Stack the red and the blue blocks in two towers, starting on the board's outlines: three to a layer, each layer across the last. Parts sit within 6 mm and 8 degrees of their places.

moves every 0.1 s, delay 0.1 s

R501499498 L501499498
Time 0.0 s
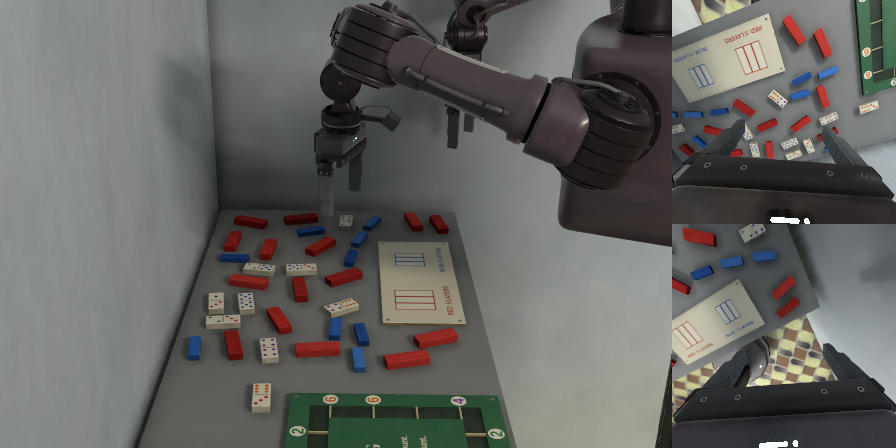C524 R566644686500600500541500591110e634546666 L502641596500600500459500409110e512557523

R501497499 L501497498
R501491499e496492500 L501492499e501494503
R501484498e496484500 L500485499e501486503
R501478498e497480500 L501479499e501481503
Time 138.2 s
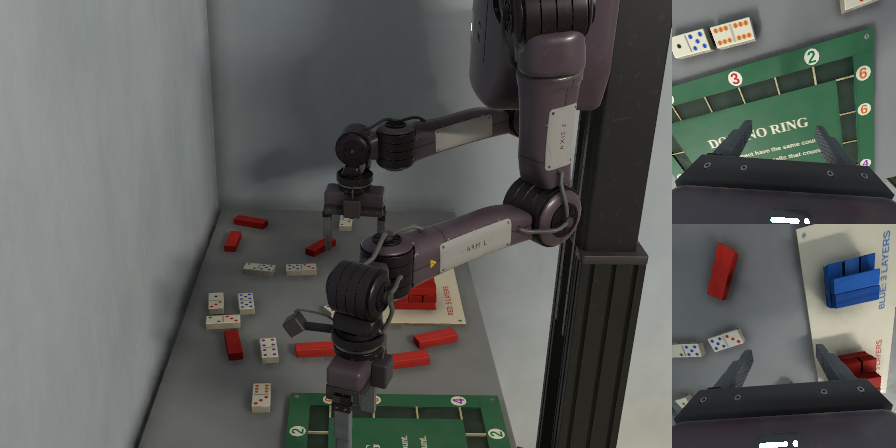C524 R504684639500600500598500482090e589622660 L506682491500600500536500593090e576623546

R457505548501505500500
R457504548501506501500
R457504549500506501500
R457504548500506501500
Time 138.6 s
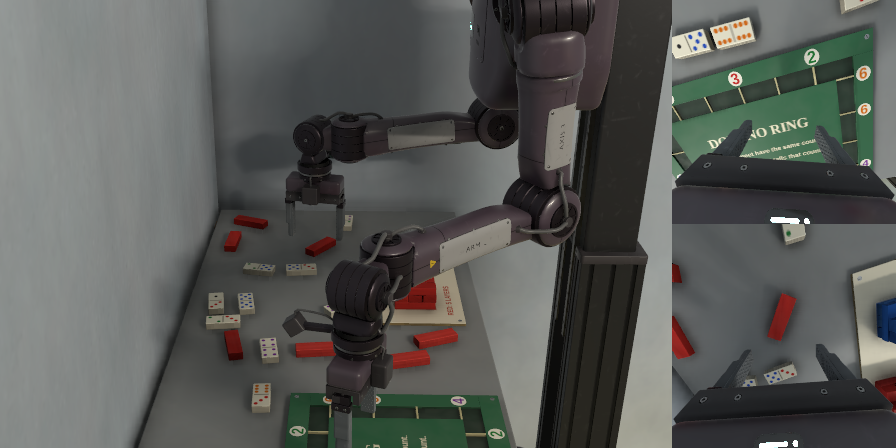C524 R485686661501600500597499474090e573624654 L506682491500600500536500593090e576623546

R457504548500506501500
R457505549501505501500
R458505548501505501500
R460504546501505500500e450483518
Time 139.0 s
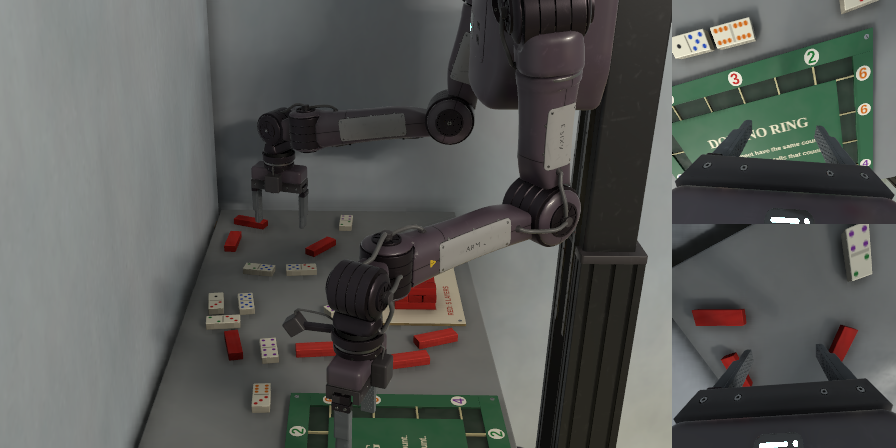C524 R468689680500600500594499467090e556621656 L506682491500600500536500593090e576623546

R463503542500505500500e452478521
R472502532500504501500
R482501521501503501500
R492500511
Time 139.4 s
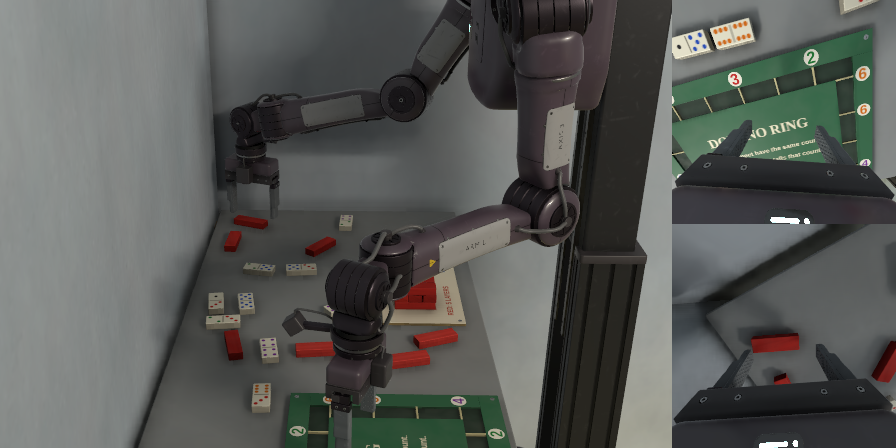C524 R453691697501600499592499460090e534611665 L506682491500600500536500593090e576624546

hold
hold
R501499500
hold
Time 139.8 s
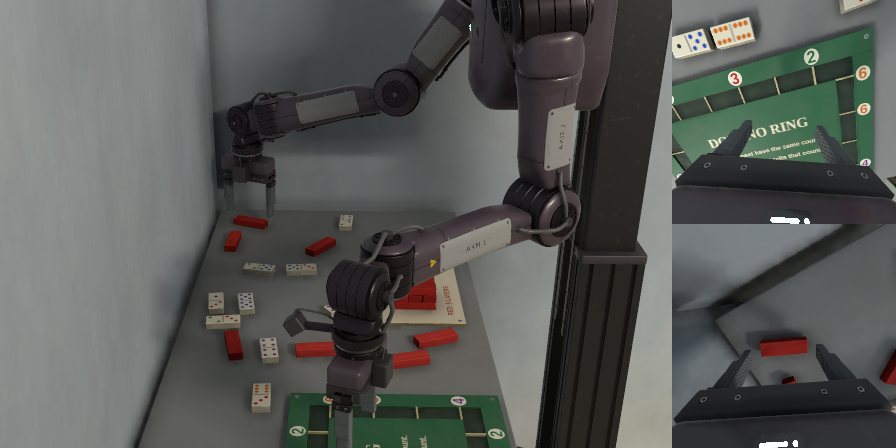C524 R452691698500600500592500460090e533611666 L506682491500600500536500593090e576624546

hold
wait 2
R502498500
R502498499
R502499499
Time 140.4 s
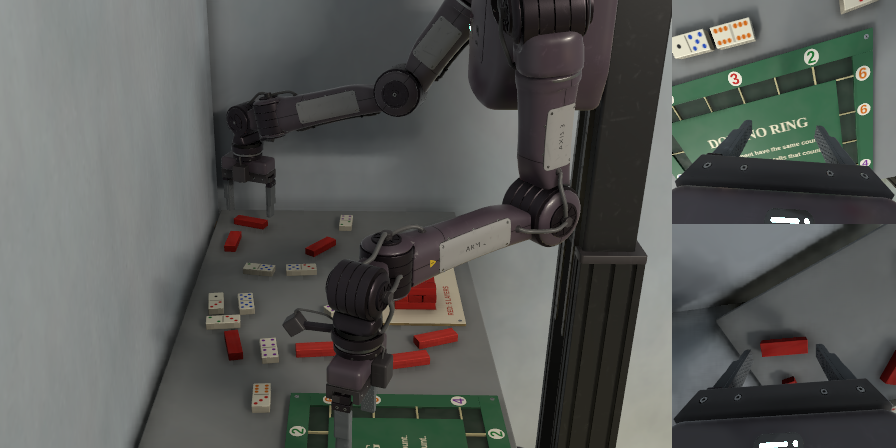C524 R452690698500600500592500460090e533611665 L506682491500600500536500593090e576624546

hold
hold
R501503500
R501506499
R501509499
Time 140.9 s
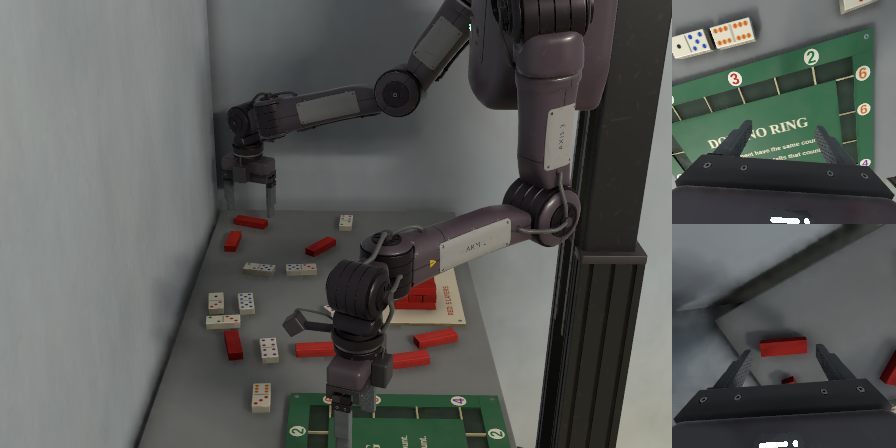C524 R453691698500600500592500460090e533611665 L506682491500600500536500593090e576624546

R501511499
R501510500
R501507500500500501483
R501504500
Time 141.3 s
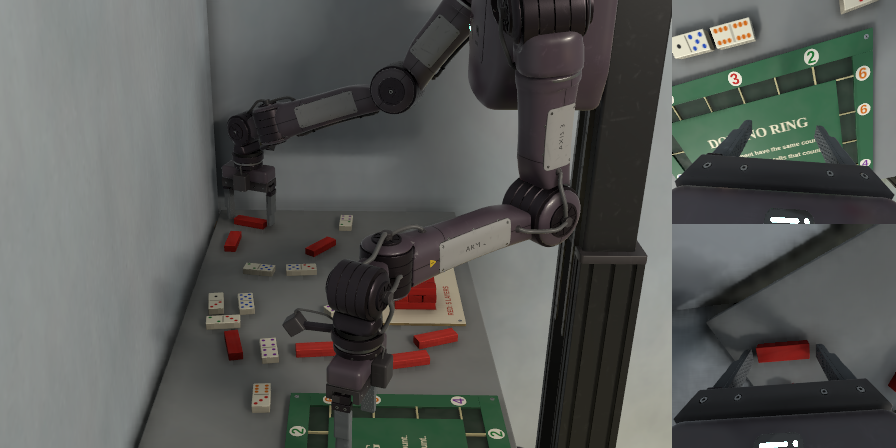C524 R453696697501600500592499460090e531609666 L506682491500600500536500593090e576624546

R502502500500499500460
R501499500500500500460
R501499500500500500460
R502499500500500500460
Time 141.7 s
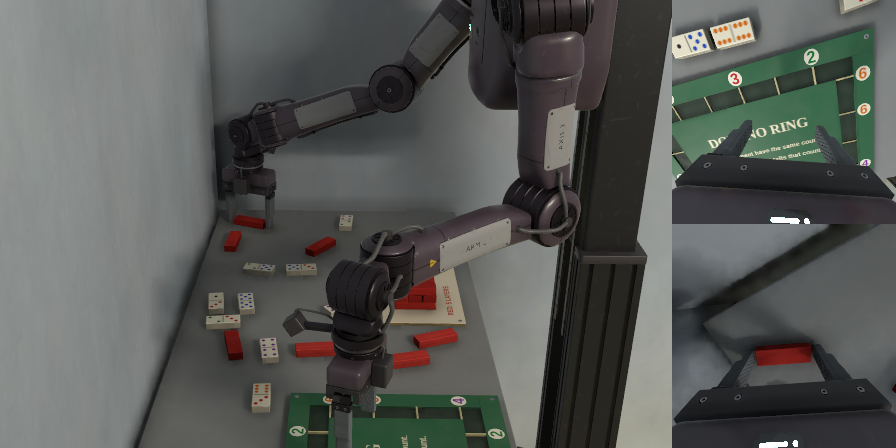C524 R452697697500600500592500460076e531609666 L506682491500600500536500593090e576624546

R502499500500500500490
R501495500500500500490
R502489499500500500490
R505479496
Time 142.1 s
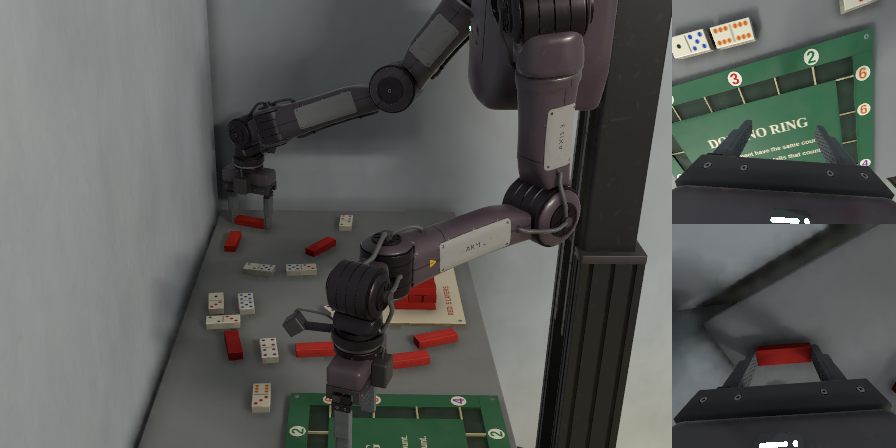C524 R453696698500600500592500460074e532610666 L506682491500600500536500593090e576624546

R511472491500499500500
R522474480500497500500
R532481471500496500500
R539485464500495500500
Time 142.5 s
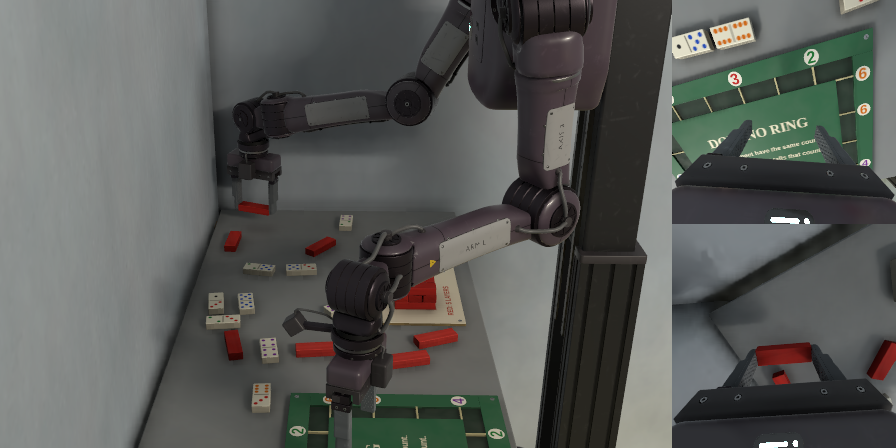C524 R459686691499600500593501463074e546618660 L506682491500600500536500593090e576624546

R543487461500495499500
R545491459500494499500
R545495459499494499500
R545498459499495499500
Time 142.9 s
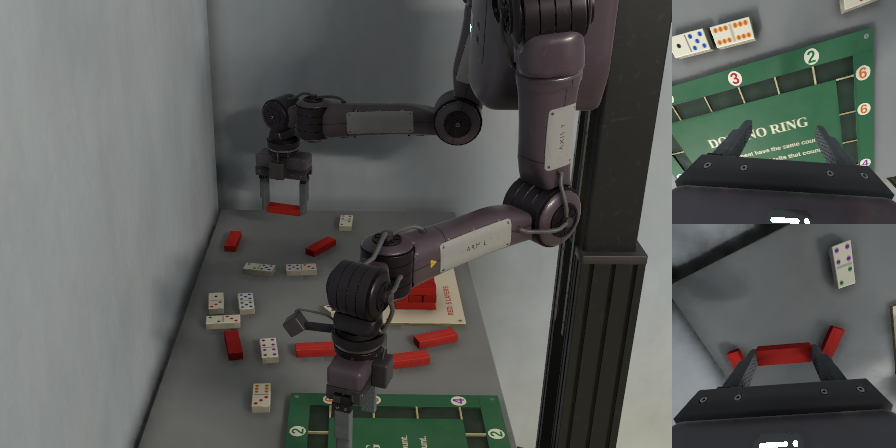C524 R475681676499600501595501470074e563623658 L506682491500600500536500593090e576624546

R545500459500495500500
R544501459500494500500
R544501460500494499500
R544501460500494499500
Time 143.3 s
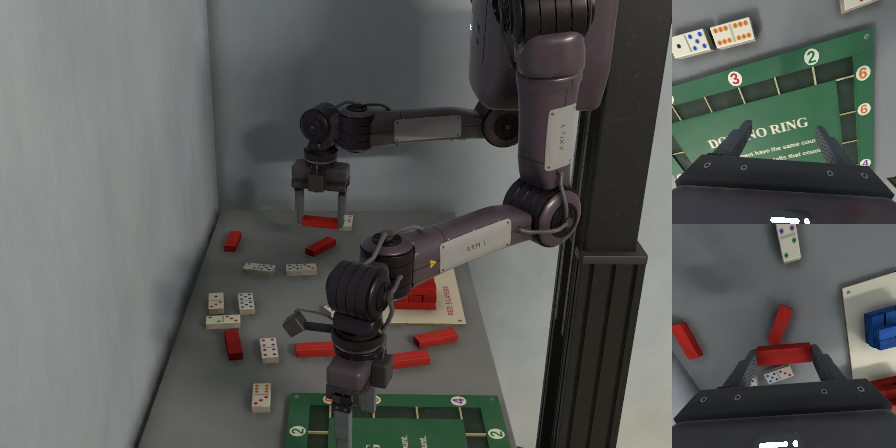C524 R494680657499600500598501478074e583623658 L506682491500600500536500593090e576624546

R544502460499494500500
R544502460499495500500
R544502460500495500500
R543502460500494500500
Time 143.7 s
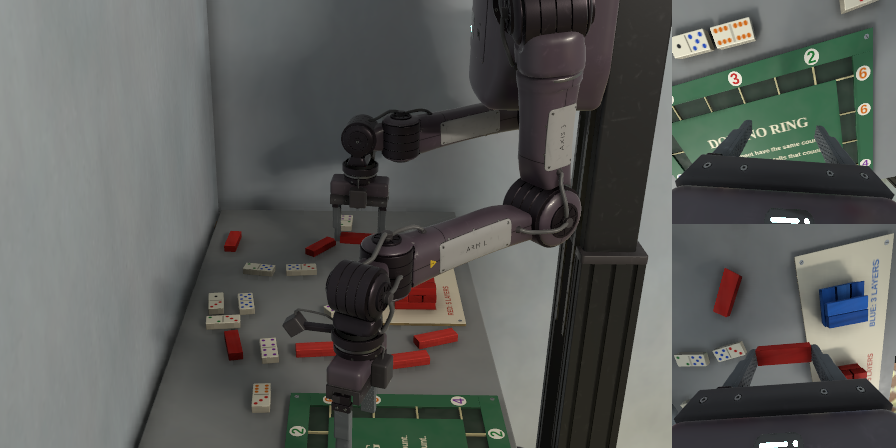C524 R516681636500600500599500488074e598618669 L506682491500600500536500593090e576624546

R541501461499495500500
R536501466499496499500
R530501473499496499500
R519501483
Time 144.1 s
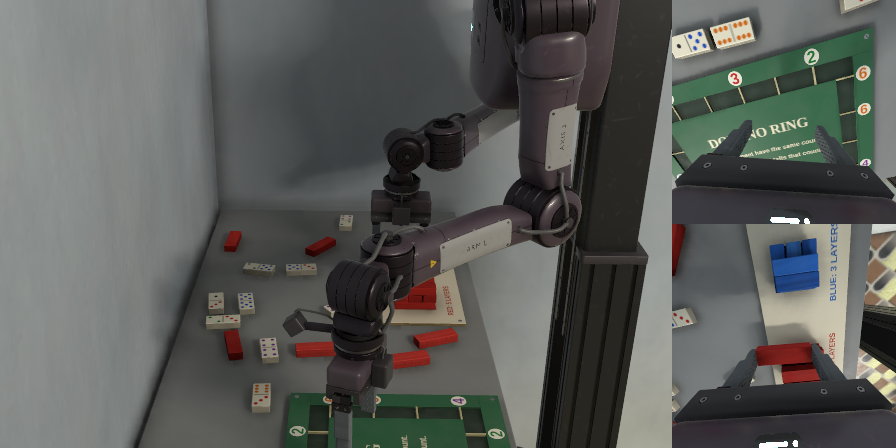C524 R531682621500600500600500494074e597617677 L506682491500600500536500593090e576624546

R510500492500499500500
R504499497500499500500
hold
hold
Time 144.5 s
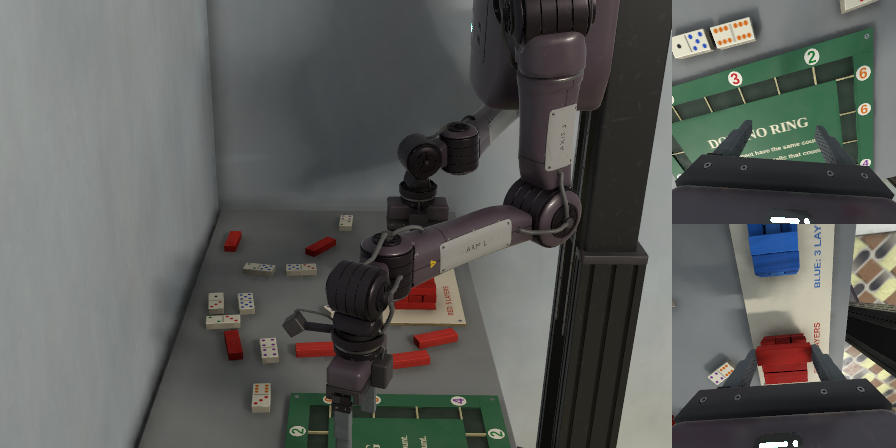C524 R537682616500600500600500497074e594617680 L506682491500600500536500593090e576624546

R501500501
hold
R501503500
R501506500
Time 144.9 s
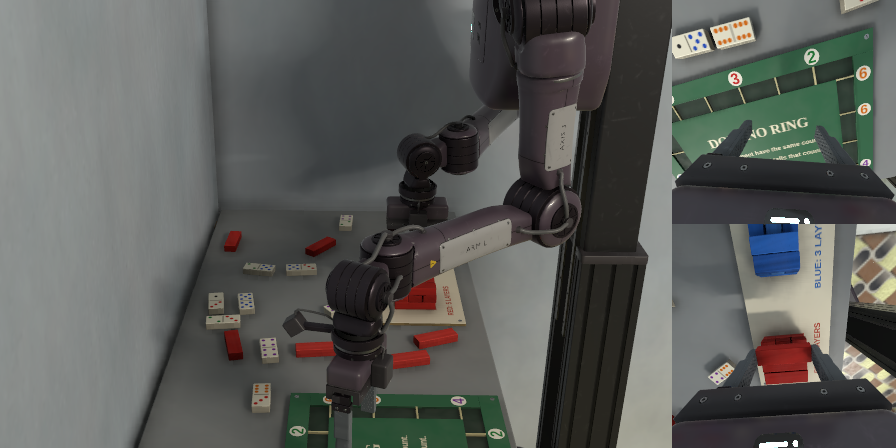C524 R537683616500600500600500497074e595617679 L506682491500600500536500593090e576624546

R501509500
R501510499
R501509499
R500507499
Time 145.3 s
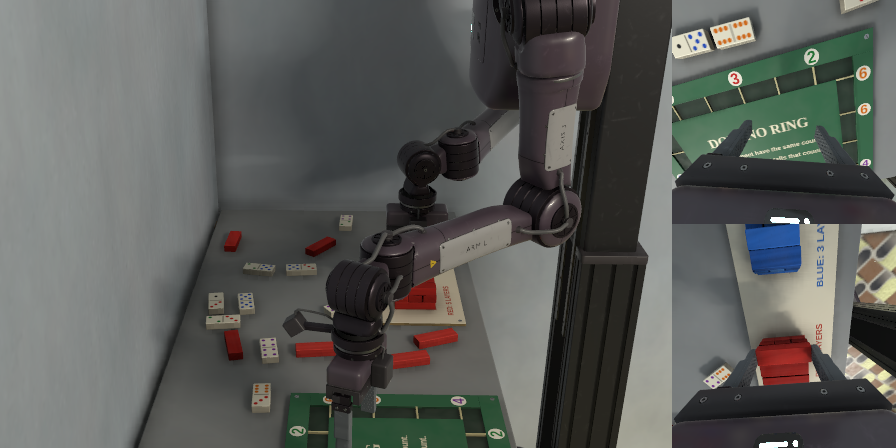C524 R537686616500600500600500497074e597617676 L506682491500600500536500593090e576624546

R500504499
R501502500500500500516e501499502
R501501500
hold
